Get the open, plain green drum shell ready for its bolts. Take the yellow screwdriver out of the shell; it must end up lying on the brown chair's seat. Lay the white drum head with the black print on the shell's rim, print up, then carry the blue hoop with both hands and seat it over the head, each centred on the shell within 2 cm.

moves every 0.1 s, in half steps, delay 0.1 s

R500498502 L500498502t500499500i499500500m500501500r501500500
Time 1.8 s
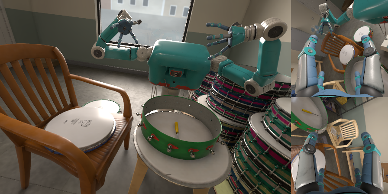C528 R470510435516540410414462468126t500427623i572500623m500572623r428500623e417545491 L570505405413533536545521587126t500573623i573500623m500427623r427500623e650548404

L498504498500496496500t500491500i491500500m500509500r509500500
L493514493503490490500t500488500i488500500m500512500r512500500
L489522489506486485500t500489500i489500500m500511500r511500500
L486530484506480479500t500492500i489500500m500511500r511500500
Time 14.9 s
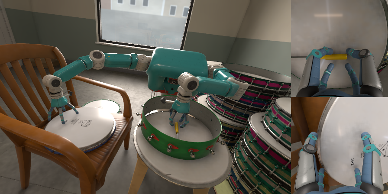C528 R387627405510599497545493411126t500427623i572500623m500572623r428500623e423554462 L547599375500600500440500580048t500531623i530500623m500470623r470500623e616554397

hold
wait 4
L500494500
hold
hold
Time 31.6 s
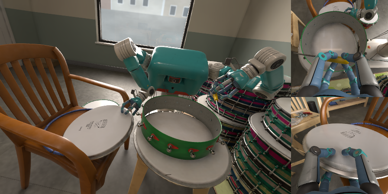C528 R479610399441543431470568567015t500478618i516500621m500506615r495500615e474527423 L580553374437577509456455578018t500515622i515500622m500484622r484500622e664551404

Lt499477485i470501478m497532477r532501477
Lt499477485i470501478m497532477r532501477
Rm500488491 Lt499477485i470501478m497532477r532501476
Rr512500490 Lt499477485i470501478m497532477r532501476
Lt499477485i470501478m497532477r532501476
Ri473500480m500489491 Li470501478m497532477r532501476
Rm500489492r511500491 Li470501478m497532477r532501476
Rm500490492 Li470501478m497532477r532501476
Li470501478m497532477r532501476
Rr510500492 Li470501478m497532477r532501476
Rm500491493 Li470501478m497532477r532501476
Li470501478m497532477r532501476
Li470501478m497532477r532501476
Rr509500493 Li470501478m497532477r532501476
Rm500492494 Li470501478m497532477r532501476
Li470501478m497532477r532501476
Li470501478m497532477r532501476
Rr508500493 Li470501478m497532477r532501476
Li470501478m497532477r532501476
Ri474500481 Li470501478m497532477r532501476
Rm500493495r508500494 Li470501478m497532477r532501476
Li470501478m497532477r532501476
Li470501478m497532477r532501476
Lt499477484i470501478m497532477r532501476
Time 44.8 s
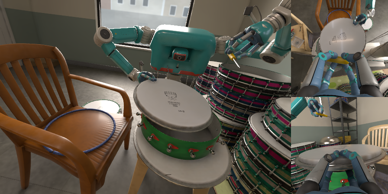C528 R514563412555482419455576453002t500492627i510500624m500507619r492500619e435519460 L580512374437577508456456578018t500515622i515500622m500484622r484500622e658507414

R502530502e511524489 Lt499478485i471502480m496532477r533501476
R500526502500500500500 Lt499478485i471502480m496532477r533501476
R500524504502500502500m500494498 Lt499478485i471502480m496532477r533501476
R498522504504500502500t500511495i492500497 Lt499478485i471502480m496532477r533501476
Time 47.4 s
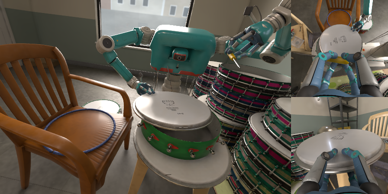C528 R513583414556496417449577462021t500482627i518500625m500516623r479500621e438529459 L580512374437577508456456578018t500515622i515500622m500484622r484500622e658507414

R502496500t500486498i517500499m500517500r482500501 Lt499478485i471502480m495532477r533502476
Rt500495500i508500501m500507500r495500500 Lt499478486i471502480m495532477r533502476
Ri500500502r503500500 Lt499478486i471502480m495532477r533502476
R500498500r506500500 Lt499478486i471502480m495532477r533502476
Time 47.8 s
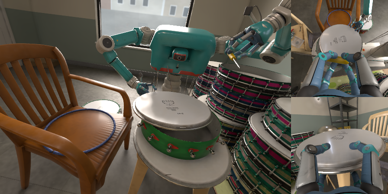C528 R513583414556496417449577462064t500461623i540500622m500539623r452500623e438529459 L580512374437577508456456578018t500515622i515500622m500484622r484500622e658507414

R500504502r507500500 Lt499478486i471502480m495532477r533502476
R500508502r507500500 Lt499478485i471502480m495532477r533502476
R500508502 Lt499478485i471502480m495532477r533502476
R495504506 Lt499478486i471502480m495532477r533502476
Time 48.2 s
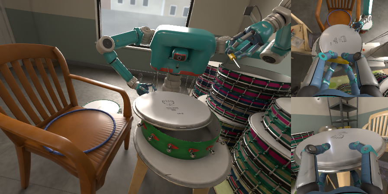C528 R513584414556496417449577462063t500462623i539500623m500538623r458500623e438530459 L580512374437577508456456578018t500515622i515500622m500484622r484500622e658507414

R488502517 Lt499478486i471502480m495532477r533502476
R481500526 Lt499478486i471502480m495532477r533502476
R479498530e474504535 Lt499478485i471502480m495532477r533502476
R477496530e471504541 Lt499478485i471502480m495532477r533502476
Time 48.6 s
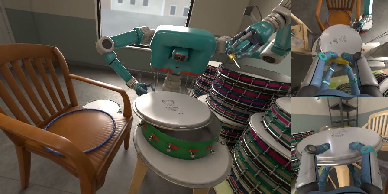C528 R511586417556496417449577462063t500462623i539500623m500538623r461500623e437531461 L580512374437577508456456578018t500515622i515500622m500484622r484500622e658507414

R474496531 Lt499478486i471502480m495532477r533502476
R479488528500498504500 Lt499478486i471502480m495532477r533502476
R484478520503494512500e472468533 Lt499478486i471502480m495532477r533502476
R493472511504490517500e472456531 Lt499478486i471502480m495532477r533502476
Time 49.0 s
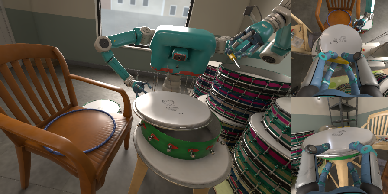C528 R506585423557497418448577462063t500462623i539500623m500538623r461500623e431530468 L580512374437577508456456578018t500515622i515500622m500484622r484500622e658507414

R500474502506488519500 Lt499478485i471502480m495532477r533502476
R504482496504490517500 Lt499478485i471502480m495532477r533502476
Lt499478486i471502480m495532477r533502476
Lt499478486i471502480m495532477r533502476
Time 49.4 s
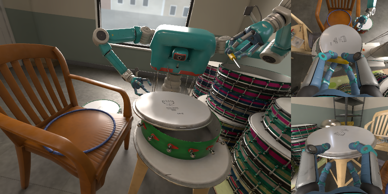C528 R505581424562508422442571461063t500462623i539500623m500538623r461500623e427520472 L580512374437577508456456578018t500515622i515500622m500484622r484500622e658507414

Lt499478486i471502480m495532477r533502476
Lt499478486i471502480m495532477r533502476
R500496496 Lt499478486i471502480m495532477r533502476
R503494488 Lt499478486i471502480m495532477r533502476
R508494483 Lt499478486i471502480m495531477r533502476
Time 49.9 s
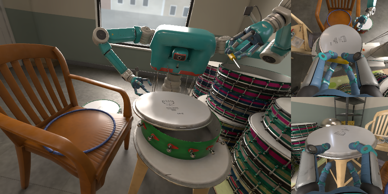C528 R505581423562508422441571461063t500462623i539500623m500538623r461500623e427520472 L580512374437577508456456578018t500515622i515500622m500484622r484500622e658507414

R512494481 Lt499478486i471502480m495531477r533502476
R514494483 Lt499478485i471502480m495531477r533502476
R516494484 Lt499478485i471502480m495531477r533502476
R514496483 Lt499478486i471502480m495531477r533502476
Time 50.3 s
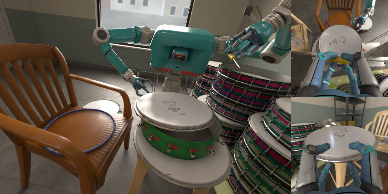C528 R508580419562508422441571461063t500462623i539500623m500538623r461500623e428520470 L580512374437577508456456578018t500515622i515500622m500484622r484500622e658507414

R514494483 Lt499478486i471502480m495531477r533502476
R514494483 Lt499478486i471502480m495531477r533502476
R514494483 Lt499478485i471502480m495531477r533502476
R512496487 Lt499478485i471502480m495531477r533502476
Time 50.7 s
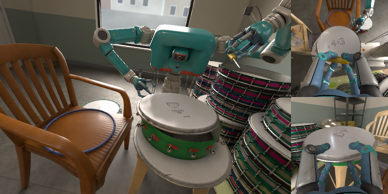C528 R511579415562508422441571461063t500462623i539500623m500538623r461500623e430521467 L580512374437577508456456578018t500515622i515500622m500484622r484500622e658507414

Lt499478486i471502480m495531477r533502476
Lt499478486i471502480m495531477r533502476
Lt499478486i471502480m495531477r533502476
Lt499478485i471502480m495531477r533502476
R500496498 Lt499478485i471502480m495531477r533502476
R501496494 Lt499478486i471502480m495531477r533502476
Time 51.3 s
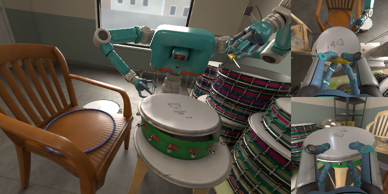C528 R512579414562508422441571461063t500462623i539500623m500538623r461500623e431521466 L580512374437577508456456578018t500515622i515500622m500484622r484500622e658507414

R503496490 Lt499478486i471502480m495531477r533502476
R503496488 Lt499478486i471502480m495531477r533502476
R504496486 Lt499478486i471502480m495531477r533502476
R502494486 Lt499478486i471502480m495531477r533502476
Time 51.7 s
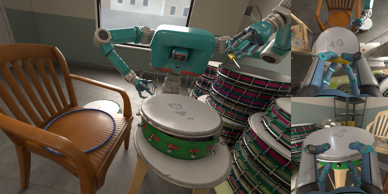C528 R512579411562508422441571461063t500462623i539500623m500538623r461500623e432521465 L580512374437577508456456578018t500515622i515500622m500484622r484500622e658507414

R501494492 Lt499478486i471502480m495531477r533502476
R502496498 Lt499478486i471502480m495531477r533502476
R502498500 Lt499478486i471502480m495531477r533502476
Lt499478486i471502480m495531477r533502476
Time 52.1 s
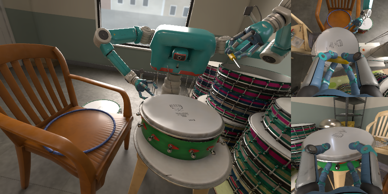C528 R513578409562508422441571461063t500462623i539500623m500538623r461500623e432521464 L580512374437577508456456578018t500515622i515500622m500484622r484500622e658507414

Lt499478485i471502480m495531477r533502476
Lt499478485i471502480m495531477r533502476
R511496511500508500500 Lt499478486i471502480m495531477r533502476
R525496527500518500500e513526487 Lt499478486i471502480m495531477r533502476
R536496536500526500500e524546481 Lt499478486i471502480m495531477r533502476
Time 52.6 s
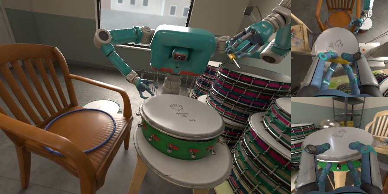C528 R514578411559508419440571463063t500462623i539500623m500538623r461500623e432522464 L580512374437577508456456578018t500515622i515500622m500484622r484500622e658507414

R540496537500530500500e533562478 Lt499478486i471502480m495531477r533502476
R545496533502530502500 Lt499478486i471502480m495531477r533502476
R547494527502526502500 Lt499478485i471502480m495531477r533502476
R546494523502520502500 Lt499478485i471502480m495531477r533502476
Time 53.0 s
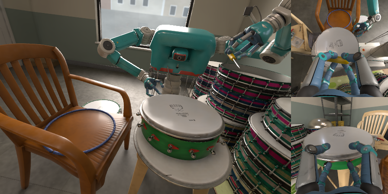C528 R523578418541509409433571477063t500462623i539500623m500538623r461500623e439534459 L580512374437577508456456578018t500515622i515500622m500484622r484500622e658507414

R542494519502516502500 Lt499478486i471502480m495531477r533502476
R529496507502510500500 Lt499478486i471502480m495531477r533502476
R515496496 Lt499478486i471502480m495531477r533502476
R505496489 Lt499478486i471502480m495531477r533502476
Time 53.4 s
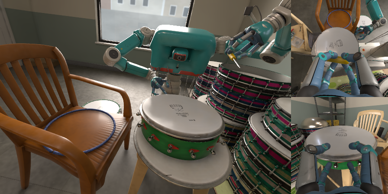C528 R530578420531511406431571485063t500462623i539500623m500538623r461500623e449545455 L580512374437577508456456578018t500515622i515500622m500484622r484500622e658507414

R504496486498500500500 Lt499478485i471502480m495531477r533502476
R503498488 Lt499478485i471502480m495531477r533502476
R503498488 Lt499478486i471502480m495531477r533502476
R503496492 Lt499478486i471502480m495531477r533502476
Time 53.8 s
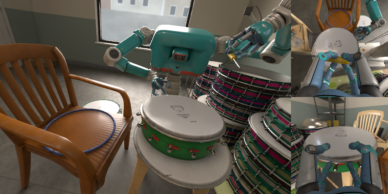C528 R531578418531510405431571485063t500462623i539500623m500538623r461500623e449545454 L580512374437577508456456578018t500515622i515500622m500484622r484500622e658507414

Lt499478486i471502480m495531477r533502476
Lt499478485i471502480m495531477r533502476
Lt499478485i471502480m495531477r533502476
Rt500501500i499500500m500498500r501500500 Lt499478486i471502480m495531477r533502476
R497486508t500510500i490500500m500490500r510500500 Lt499478486i471502480m495531477r533502476
R492468519502498502500t500512500i488500500m500488500r512500500 Lt499478486i471502480m495531477r533502476
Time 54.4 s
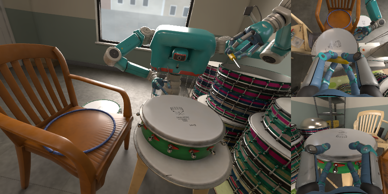C528 R531578417531510406431571485063t500462623i539500623m500538623r461500623e450544454 L580512374437577508456456578018t500515622i515500622m500484622r484500622e658507414

R495448509506490505500t500503500i497500500m500498500r503500500e477444491 Lt499478485i471502480m495531477r533502476
R501432490511478509500t500508498i487500497m500487496r513500497e470402484 Lt499478485i471502480m495531477r533502476
R510444461515472512500t500503500i496500500m500497500r504500500e472386485 Lt499478486i471502480m495531477r533502476
R517472436517470512500t500509498i488500497m500487497r512500497e483394488 Lt499478486i472502480m495531477r533502476
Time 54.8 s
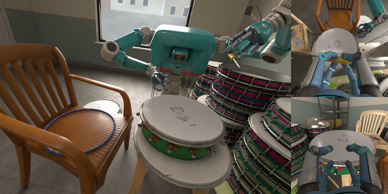C528 R531568417538516409429569482046t500470623i530500623m500529623r470500623e445532452 L580512374437577508456456578018t500515622i515500622m500484622r484500622e658507414

R519492418517470512500t500498501i502500501m500503501r498500501e497408488 Lt499478486i472502480m495531477r533502476
R520502414517470512500t500499501i502500501m500502501r498500501e508424485 Lt499478485i471502480m495531477r532502476
R520508414517468512500 Lt499478485i472502480m495531477r533502476
R522508414517468512500m500502501 Lt499478486i472502480m495531477r533502476
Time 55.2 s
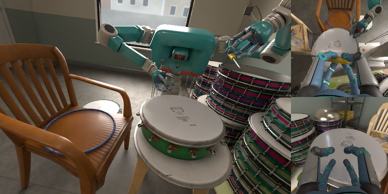C528 R535565401554530422428565475037t500474623i525500622m500524622r476500622e444512449 L580512374437577508456456578018t500515622i515500622m500484622r484500622e658507414

R522506416517470512500 Lt499478486i472502480m495531477r533502476
R521508418515472512500 Lt499478486i472502480m495531477r533502476
R518508430513474512500 Lt499478485i472502480m495531477r533502476
R512504445511480509500 Lt499478485i472502480m495531477r533502476
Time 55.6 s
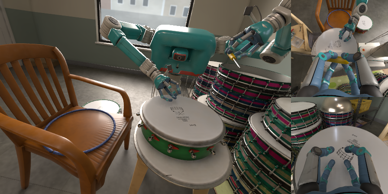C528 R540567382566544439429562467039t500474623i526500623m500526623r474500623e451505444 L580512374437577508456456578018t500515622i515500622m500484622r484500622e658507414

R508500467507488505500 Lt499478486i472502480m495531477r533502476
R503498488 Lt499478486i472502480m495531477r533502476
Lt499478486i472502481m495531478r533502476
Lt499478486i472502481m495531478r533502476
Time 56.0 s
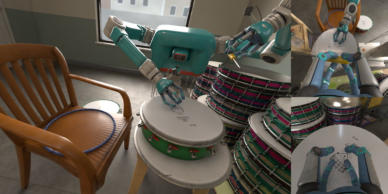C528 R541568374570550449430562464039t500474623i526500623m500526623r474500623e456505441 L580512374437577508456456578018t500515622i515500622m500484622r484500622e658507414

R500498502 Lt499478485i472502480m495531477r533502476
R502500500 Lt499478485i472502480m495531477r533502476
R504504498 Lt499478486i472502481m495531478r533502476
R506506499 Lt499478486i472502481m495531478r533502476
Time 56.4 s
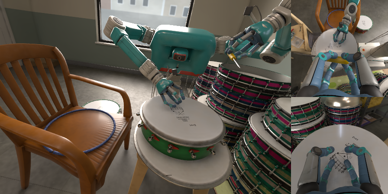C528 R542568374570550449430562464039t500474623i526500623m500526623r474500623e456505441 L580512374437577508456456578018t500515622i515500622m500484622r484500622e658507414

R508506499 Lt499478486i472502481m495531478r533502476
R508504497 Lt499478486i472502481m495531478r533502476
R506504497 Lt499478486i472502481m495531478r533502476
R506504497 Lt499478486i472502481m495531478r533502476
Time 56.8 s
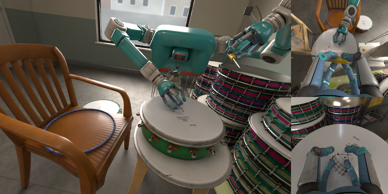C528 R543570373570550449430562464039t500474623i526500623m500526623r474500623e457507440 L580512374437577508456456578018t500515622i515500622m500484622r484500622e658507414

R506504497 Lt499478486i472502481m495531478r533502476
R504506498 Lt499478486i472502481m495531478r533502476
R502506500 Lt499478486i472502481m495531478r533502476
R500506502 Lt499478486i472502481m494531478r533502476
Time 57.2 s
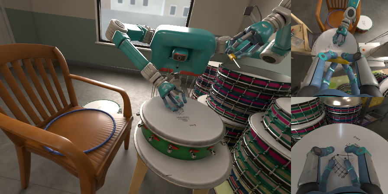C528 R544572372570550449430562464039t500474623i526500623m500526623r474500623e458508439 L580512374437577508456456578018t500515622i515500622m500484622r484500622e658507414

R500504502 Lt499478486i472502481m494531478r533502476
R500504500 Lt499478486i472502481m494531478r533502476
R502506502 Lt499478486i472502481m494531478r533502476
R502508502 Lt499478486i472502481m494531478r533502476
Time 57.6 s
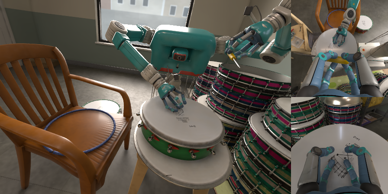C528 R544573372570550449430561464037t500474623i526500623m500524623r474500623e459510439 L580512374437577508456456578018t500515622i515500622m500484622r484500622e658507414

R502512502m500503501 Lt499478486i472502481m494531478r533502476
R500498502m500504501 Lt499478486i472502481m494531478r533502476
Rr498500501 Lt499478486i472502481m494531478r533502476
Rm500505501 Lt499478486i472502481m494531478r533502476
R502498502m500505501 Lt499478486i472502481m494531478r533502476
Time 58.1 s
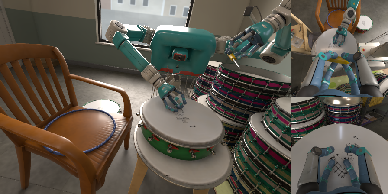C528 R544573372570550449430561464037t500474623i526500623m500524623r474500623e459509439 L580512374437577508456456578018t500515622i515500622m500484622r484500622e658507414

Rm500505501 Lt499478486i472502481m494531478r533502476
Rm500505501r499500500 Lt499478486i472502481m494531478r533502476
R500492502500496498500 L497504506500500502500t499478486i472502481m494531478r533502476
R495478506498488496500 L490524513501502510500t499478486i472502481m494531478r533502476
R489464507495482491500r501500500 L484548520502502518500t499478486i472502481m494531478r533502476
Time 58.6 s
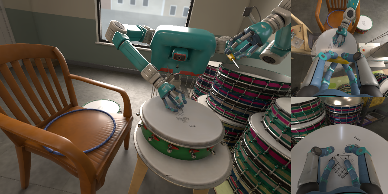C528 R544572373571549450431562462041t500474623i526500623m500528623r473500623e458510439 L580513375436576508457455578018t500515622i515500622m500484622r484500622e659507414

R487458511493478491500m500499500r501500500 L477566530501504524500t499478486i472502481m494531478r533502476
R485458512495478491500m500497500 L472576535501504526500t499478486i472502481m494531478r533502476
R485462512495480491500 L470582535501504528500t499478486i472502481m494531478r533502476
R487470513495484493500 L468584535503504530500t499478486i472502481m494531478r533502476
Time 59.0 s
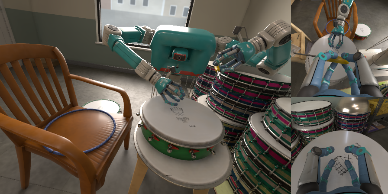C528 R541564375581543461442564450041t500474623i526500623m500528624r474500623e451515444 L574528381423563511468448579018t500515622i515500622m500484622r484500622e664522417

L464584532503504530500t499478486i472502481m494531478r533502476
R500492504500498498500 L461582528501504528500t499478486i472502481m494531478r533502476
L457582523501504522500t499478486i472502481m494531478r533502476
L456578519500502516500t499478486i472502481m494531478r533502476
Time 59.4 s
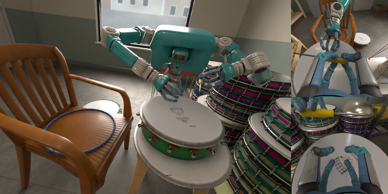C528 R540561376584541464446565446039t500474623i526500623m500527624r474500623e448517446 L566546387412546514482441579018t500515622i515500622m500484622r484500622e665542423

L458570515501502512500t499478486i472502481m494531478r533502476
L464558512501502508500t499478486i472502481m494531478r533502476
L473542507499500506500t499478486i472502481m494531478r533502476
L481528506500500504500t499478486i472502481m494531478r533502476
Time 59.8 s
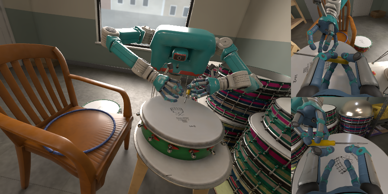C528 R540561376584541464446565446039t500474623i526500623m500527624r474500623e448517446 L557561390409538515488439578018t500515622i515500622m500484622r484500622e660554428

L492512503t499478486i472502481m494531478r533502476
Lt499478486i472502481m494531478r533502476
Lt499478486i472502481m494531478r533502476
R500498502 Lt498478486i472502481m494531478r533502476
R502498498t500505500i496500501m500495500r505500500 L500496502t498478486i472502481m494531478r533502476
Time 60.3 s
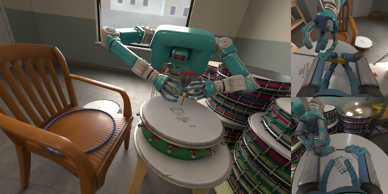C528 R540561376584541464446565446039t500474623i526500623m500527624r474500623e448517446 L555564390408537515489439578018t500515622i515500622m500484622r484500622e658557429

R511500491 Lt498478486i472502481m494531478r533502476
R520500486i495500500 Lt498478486i472502481m494531478r533502476
R520500486t500504498i493500497m500492497r507500497 Lt498478486i472503481m494531478r533502476
R515500488t500501500i498500500m500499500r501500500 Lt498478486i472503481m494531478r533502476
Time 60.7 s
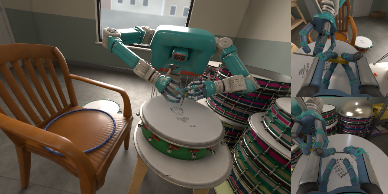C528 R543562374584541464446565446030t500479623i522500623m500522624r478500623e451518444 L555564390408537515489439578018t500515622i515500622m500484622r484500622e658557429

R513500491 Lt498478486i472503481m494531478r533502476
R509500495t500499501i502500501m500502501 Lt498478486i472503481m494531478r533502476
R504498498 Lt498478486i472503481m494531478r533502476
Lt498478486i472503481m494531478r533502476
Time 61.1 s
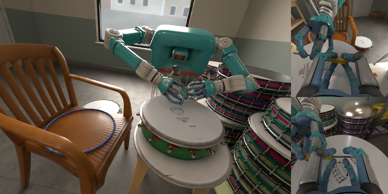C528 R545563372584541464446565446028t500479623i521500623m500521623r479500623e454519442 L555564390408537515489439578018t500515622i515500622m500484622r484500622e658557429

Lt498478486i472503481m494531478r533502476
Lt498478486i472503481m494531478r533502476
Rt500505500i495500500m500495500r505500500 Lt498478486i472503481m494531478r533502476
Lt498478486i472503481m494531478r533502476
Rt500505500i495500500m500494500r505500500 Lt498478486i472503481m494531478r533502476
Rt500505500i495500500m500494500r506500500 Lt498478486i472503481m494531478r533502476
Rt500505500i495500500m500494500r506500500 Lt498478486i472503481m494531478r533502476
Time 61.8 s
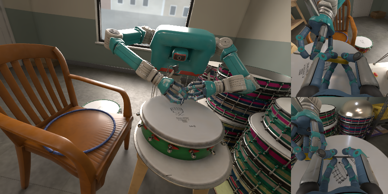C528 R545563372584541464446565446020t500484623i517500623m500517623r483500623e454519442 L555564390408537515489439578018t500515622i515500622m500484622r484500622e658557429

Rt500505500i495500500m500494500r506500500 Lt498478486i472503481m494531478r533502476
Rt500505500i494500500m500494500r506500500 Lt498478486i472503481m494531478r533502476
Rt500505500i494500500m500494500r506500500 Lt498478486i472503481m494531478r533502476
Rt500500499i494500499m500493499r507500499 Lt498478486i472503481m494531478r533502476
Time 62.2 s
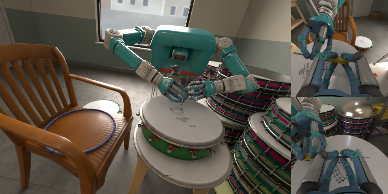C528 R545563372584541464446565446008t500489624i512500624m500511624r489500624e454519442 L555564390408537515489439578018t500515622i515500622m500484622r484500622e658557429

Rt500503498i496500498m500494497r505500497 Lt498478486i472503481m494531478r533502476
Rt500513492i483500489m500481488r519500488 Lt498478486i472503481m494531478r533502476
Rt500522486i472500478m500471477r529500477 Lt498478486i472503481m494531478r533502476
Rt500524483i469500473m500468471r533500471 Lt498478486i472503481m494531478r533502476
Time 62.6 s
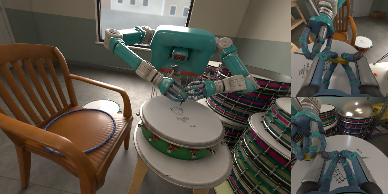C528 R545563372584541464446565446002t500491623i508500623m500507623r492500623e454519442 L555564390408537515489439579018t500515622i515500622m500484622r484500622e658557429

Lt498478486i472503480m494531478r533502476
Lt498478486i472503480m494531478r533502476
Rt500502499i496500498m500494497r507500497 Lt498478486i472503480m494531478r533502476
Rt500511493i484500489m500482487r519500487 Lt498478486i472503480m494531478r533502476
Rt500507496i490500494m500489493r512500492 Lt498478486i472503480m494531478r533502476
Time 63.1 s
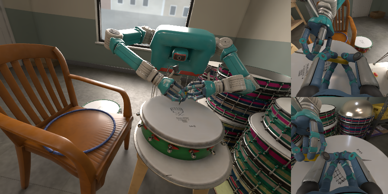C528 R545563372584541464446565446000t500494622i505500621m500505622r494500622e454519442 L555564390408537516489439579017t500515622i515500622m500484622r484500622e657557429

Rt500499500i500500501m500500499r501500499 Lt498478486i472503480m494531478r532502476
Rt500491501i510500502m500509501r491500501 Lt498478486i472503480m494531478r532502476
Rt500488501i514500502m500514501r487500501 Lt498478486i472503480m494531478r532502476
Lt498478486i472503480m494531478r532502476
